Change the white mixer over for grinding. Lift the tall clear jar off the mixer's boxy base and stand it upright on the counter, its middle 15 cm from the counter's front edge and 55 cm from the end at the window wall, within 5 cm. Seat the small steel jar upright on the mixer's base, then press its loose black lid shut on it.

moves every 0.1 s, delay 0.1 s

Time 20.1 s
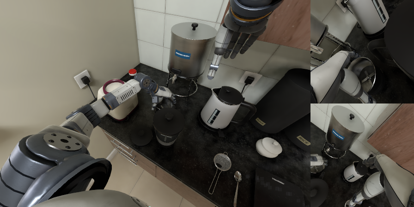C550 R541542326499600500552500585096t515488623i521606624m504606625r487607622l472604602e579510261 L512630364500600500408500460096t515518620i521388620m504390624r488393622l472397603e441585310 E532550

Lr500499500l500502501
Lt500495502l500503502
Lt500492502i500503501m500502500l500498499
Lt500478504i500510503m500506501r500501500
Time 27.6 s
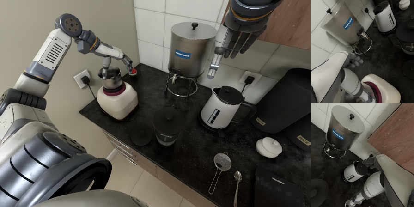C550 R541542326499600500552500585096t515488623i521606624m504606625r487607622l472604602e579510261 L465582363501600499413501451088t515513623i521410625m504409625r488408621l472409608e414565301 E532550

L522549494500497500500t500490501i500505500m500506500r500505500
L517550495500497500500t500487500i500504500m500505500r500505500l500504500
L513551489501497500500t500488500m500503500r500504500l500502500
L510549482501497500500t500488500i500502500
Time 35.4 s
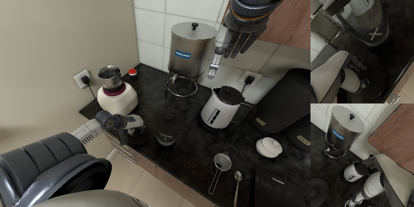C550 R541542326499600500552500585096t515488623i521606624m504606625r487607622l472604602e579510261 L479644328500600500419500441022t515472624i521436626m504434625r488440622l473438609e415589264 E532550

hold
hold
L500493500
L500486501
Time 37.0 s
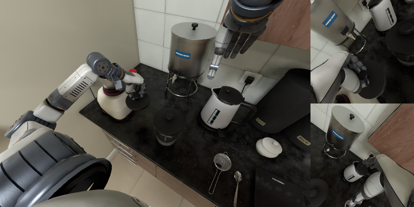C550 R541542326499600500552500585096t515488623i521606624m504606625r487607622l472604602e579510261 L479597352500600500419500441022t515472624i522436626m504434625r488442622l473439609e415575295 E532550

L481454508
L477456510
L473459513
L470462517
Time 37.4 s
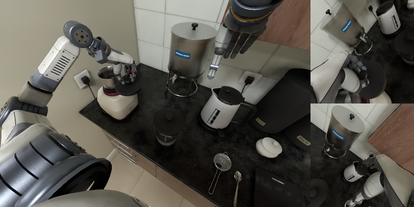C550 R541542326499600500552500585096t515488623i521606624m504606625r487607622l472604602e579510261 L470576356500600500419500441022t515472624i522436626m504434625r488442622l473439609e413565300 E532550

L468470521
L467476526
L468485529500501500500
L470494530
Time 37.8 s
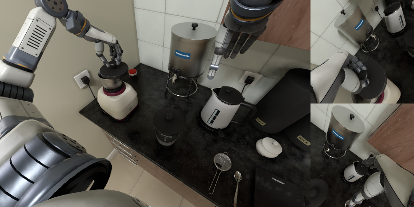C550 R541542326499600500552500585096t515488623i521606624m504606625r487607622l472604602e579510261 L456564365500600500419500442022t515472624i522436626m504434625r488442622l473439609e411552302 E532550

L474503527500499501500e499448495
L480510522
L489515515
L494515509
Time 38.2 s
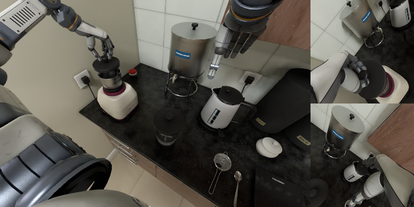C550 R541542326499600500552500585096t515488623i521606624m504606625r487607622l472604602e579510261 L445566376500600499419500441022t515472624i522436626m504434625r488442622l473439609e411532302 E532550

L498510503501500500500
hold
hold
hold
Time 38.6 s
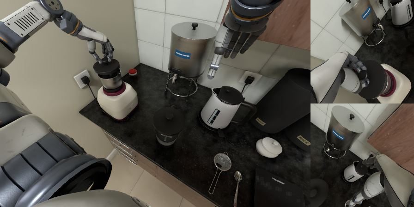C550 R541542326499600500552500585096t515488623i521606624m504606625r487607622l472604602e579510261 L445569377500600500419500441022t515472624i522436626m504434625r488442622l473439609e411533302 E532550

L500505500
L501509500501500500500
L501512500501500499500
L501513500501500499500
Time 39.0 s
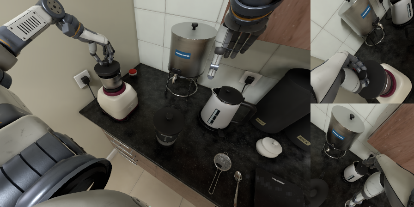C550 R541542326499600500552500585096t515488623i521606624m504606625r487607622l472604602e579510261 L445572377500600501419501441022t515472624i522436626m504434625r488442622l473439609e411535301 E532550

L501513500
L501510500t505469487m500512495
L500508500
L500507499
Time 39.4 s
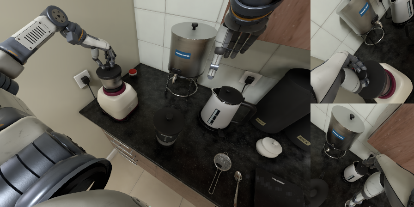C550 R541542326499600500552500585096t515488623i521606624m504606625r487607622l472604602e579510261 L445576377501600502419502441022t516471624i522436626m504434625r488442622l473439609e410541301 E532550

L500509499
L499512500t505470488i498523491m501513495
L500512501
L499515500
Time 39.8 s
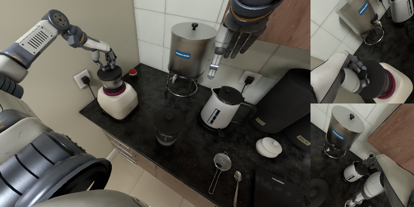C550 R541542327499600500552500585096t515488623i521606624m504606625r487607622l472604602e579510262 L445578378501600503419503441022t517472624i523436626m504434625r488442622l473439609e410545302 E532550

L499515500
Lt502467487i497520493m500510497
hold
hold
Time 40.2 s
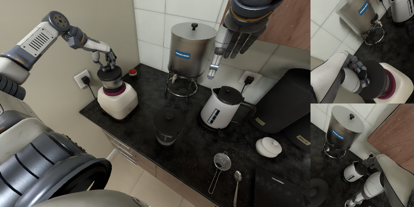C549 R541542327499600500552500585096t515488623i521606624m504606625r487607622l472604602e579510262 L445579378501600503419503441022t516472624i521436626m503434625r488442622l473439609e410546302 E532550

L499515501
hold
L499514501
L499509501
L499503501
L499500501
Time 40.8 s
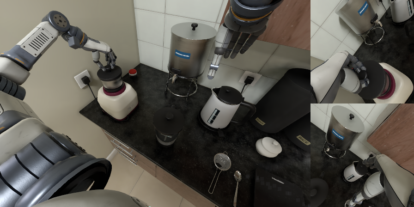C550 R541542326499600500552500585096t515488623i521606624m504606625r487607622l472604602e579510262 L445578377501600503419503441022t515472624i520435626m503434625r488442622l473439609e410545302 E532550

L499497501
L499495501
L500493501
hold
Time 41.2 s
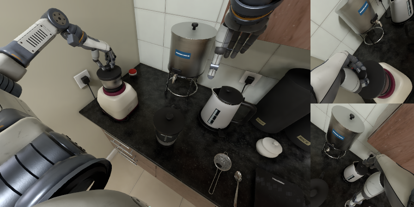C550 R541542326499600500552500585096t515488623i521606624m504606625r487607622l472604602e579510261 L445577377501600502419502441022t516471624i520435626m503433626r488442622l473439609e410543301 E532550

Lt503469487i500523492m502512495
hold
hold
hold
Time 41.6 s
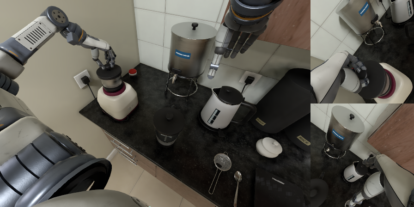C550 R541542326499600500552500585096t515488623i521606624m504606625r487607622l472604602e579510261 L445577377501600502419502441022t516471624i522435626m504433626r488442622l473439609e410541301 E532550

hold
L500502499
L500505499
L500505500
